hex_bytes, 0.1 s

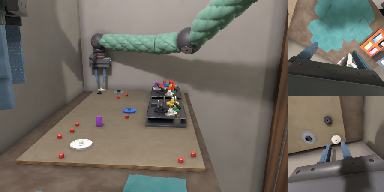R -240 280 1378, 0 100 0, -100 0 8, 32. L -149 59 275, 0 100 0, 34 0 -94, 110. Base. Camera 1153, 0 26 97, 100 0 0

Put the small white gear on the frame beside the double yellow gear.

80080A86E800800800B63800800800800800800000800800800
